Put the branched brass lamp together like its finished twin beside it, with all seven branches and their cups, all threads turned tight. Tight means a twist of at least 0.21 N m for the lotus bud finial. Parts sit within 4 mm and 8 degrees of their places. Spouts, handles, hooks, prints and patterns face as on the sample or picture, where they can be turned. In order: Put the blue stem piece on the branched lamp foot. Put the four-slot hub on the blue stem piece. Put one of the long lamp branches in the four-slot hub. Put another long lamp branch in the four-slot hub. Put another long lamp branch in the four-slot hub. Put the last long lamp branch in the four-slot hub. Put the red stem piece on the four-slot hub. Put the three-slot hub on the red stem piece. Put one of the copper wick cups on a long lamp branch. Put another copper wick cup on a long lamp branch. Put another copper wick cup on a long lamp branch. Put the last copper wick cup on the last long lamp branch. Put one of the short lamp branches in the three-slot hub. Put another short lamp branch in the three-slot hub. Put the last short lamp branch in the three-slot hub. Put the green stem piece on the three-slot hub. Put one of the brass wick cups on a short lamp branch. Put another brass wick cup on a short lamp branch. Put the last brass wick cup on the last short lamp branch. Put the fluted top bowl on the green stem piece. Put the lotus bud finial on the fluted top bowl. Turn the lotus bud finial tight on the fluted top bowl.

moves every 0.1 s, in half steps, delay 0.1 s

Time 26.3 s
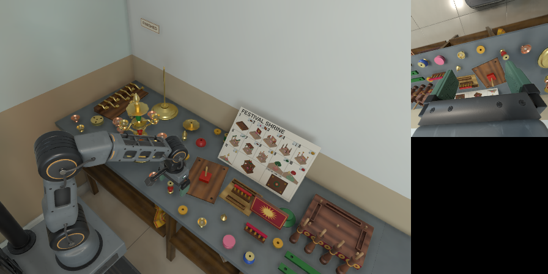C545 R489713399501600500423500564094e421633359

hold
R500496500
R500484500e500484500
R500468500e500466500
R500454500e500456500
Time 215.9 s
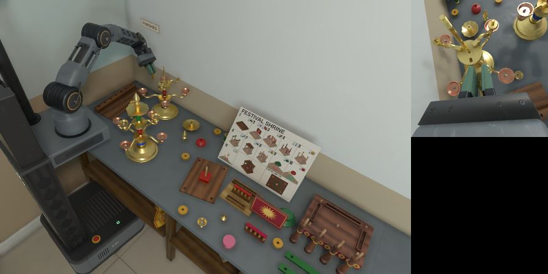C545 R444714591551571452431500428011e391643543

R516496504500492500500
hold
hold
hold
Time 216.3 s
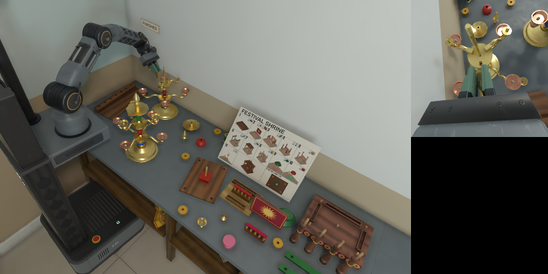C545 R450712593556571458439501421011e392642543

hold
R517502486
R533506475500498500500
R535512474
R523518483500498500500
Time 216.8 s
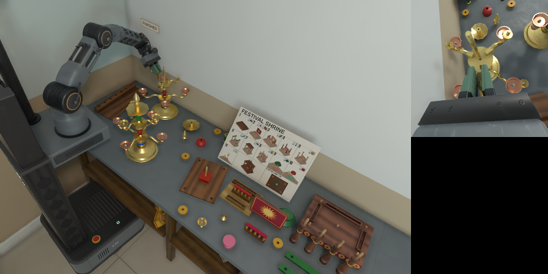C545 R453713590557571458439501420011e393642542

R511520492
R504516497
R501510498
hold
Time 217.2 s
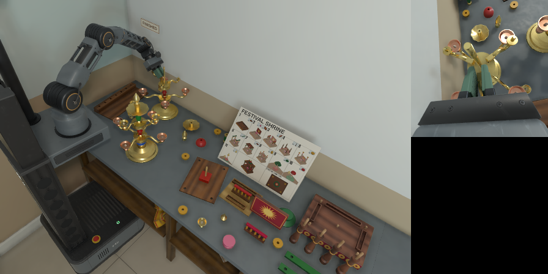C545 R456717588557571458440501420011e395642541

hold
R500500500
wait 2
R500508500
R500518500
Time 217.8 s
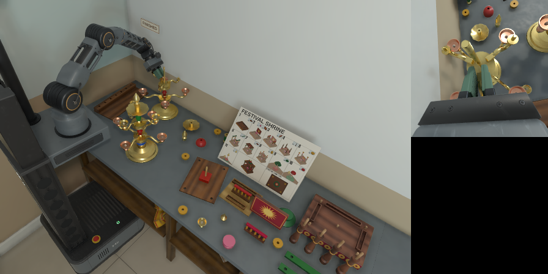C545 R456718588557571458440501420011e395643541

R500520500
R500516500500500500519
R500510500
hold
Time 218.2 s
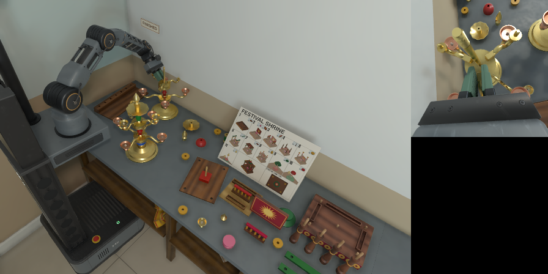C545 R456721588557571458440501420011e396644542

hold
hold
hold
hold
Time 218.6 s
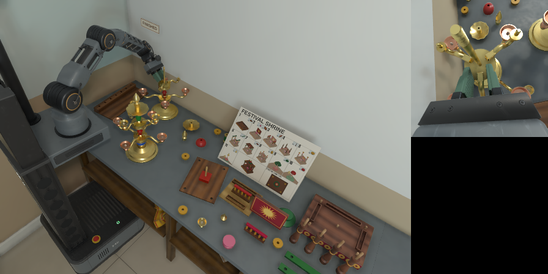C545 R456722588557571458440501420030e396645543

R501500498
hold
hold
hold
R491484509
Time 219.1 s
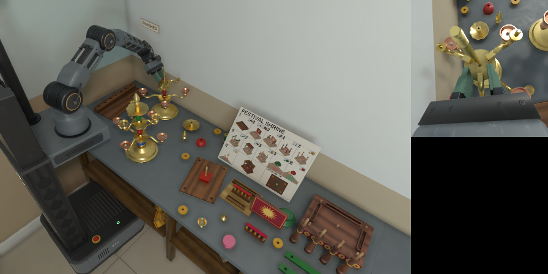C545 R457722588557571458440501420030e396645543

R481466514500498500500
R478454515498490499500
R482448508499480497500
R489438499499472497500
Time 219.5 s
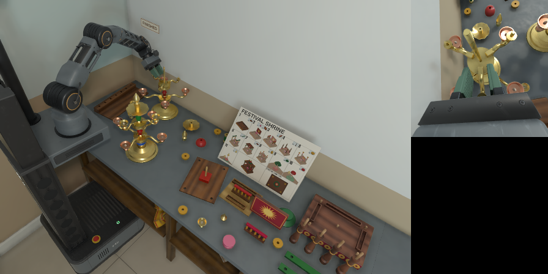C545 R453715590559570461444501417030e394642542

R495430488497466496510
R505426480498462495500
R515426474498462495500
R525426464497464494500
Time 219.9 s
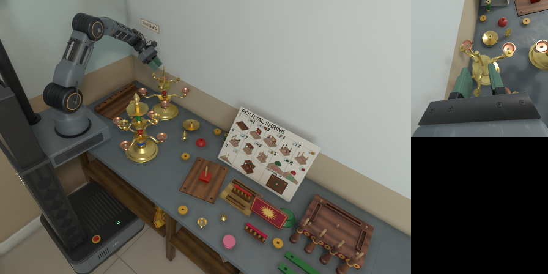C545 R453700587570568477467502406039e388629532

R533428457497464494500
R542430450499462493500
R548432447500462491500
R553436442500464491500
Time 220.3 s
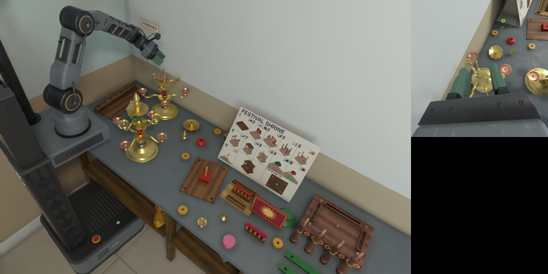C545 R460685578577563496494501400040e385616516

R553438442499464493500
R554442445499466493500
R551450450501468494500
R539464462501476494500
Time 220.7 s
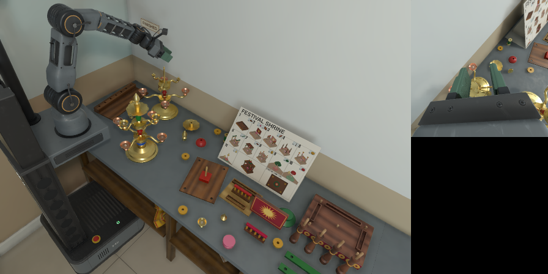C545 R472672566579559517520501402040e382610501

R527474476502484497500
R512488491501492498500
R504496497
R500500500
